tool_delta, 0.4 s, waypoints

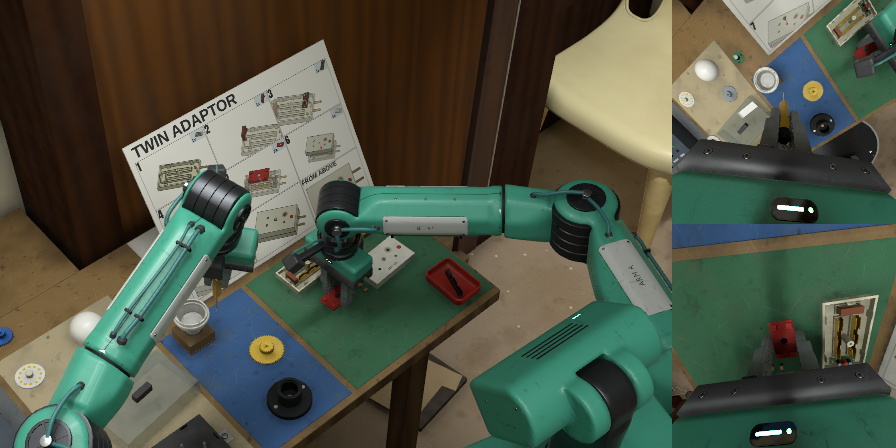R 31 1480 1183, 0 100 0, -73 0 68, 30. L -152 1286 1055, -7 98 19, 99 9 -10, 13. Camera 1493, 1 74 67, 100 -2 0

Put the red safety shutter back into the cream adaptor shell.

R499504472500500500470 L500500500500500500487
